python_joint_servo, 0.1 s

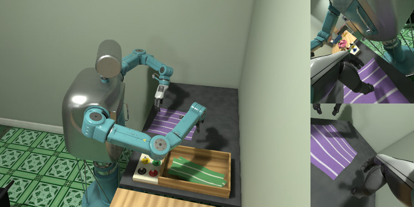R joints 80 13 -66 75 77 -64 -25, 578 35 120, 10 3 -99, 23 97 6, 65, tips 15 7 124, 21 86 126, 4 87 126. L joints 78 74 -73 127 113 -68 -58, 342 221 120, 0 0 -100, 25 97 0, 65, tips 15 -7 124, 21 -87 126, 4 -86 125. Torso joints 252. Base. Camera 435 -1082 1072, -8 81 -58, 100 7 -4
right.servo_j([1.404, 0.235, -1.151, 1.307, 1.348, -1.108, -0.440])
right.gripper.move(0.065)
right.move_thumb(0.015, 0.007, 0.124)
right.move_index(0.021, 0.086, 0.126)
right.move_middle(0.004, 0.087, 0.126)
left.servo_j([1.364, 1.283, -1.272, 2.216, 1.976, -1.195, -1.007])
left.gripper.move(0.065)
left.move_thumb(0.015, -0.007, 0.124)
left.move_index(0.021, -0.087, 0.126)
left.move_middle(0.004, -0.086, 0.125)
torso.move(0.252)
base.move(0.000, 0.000, 0.000)

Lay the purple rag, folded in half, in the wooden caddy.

right.servo_j([1.439, 0.110, -1.208, 1.254, 1.314, -1.098, -0.324])
right.move_thumb(0.015, 0.007, 0.125)
left.servo_j([1.365, 1.284, -1.272, 2.216, 1.977, -1.195, -1.008])
left.move_middle(0.004, -0.087, 0.125)
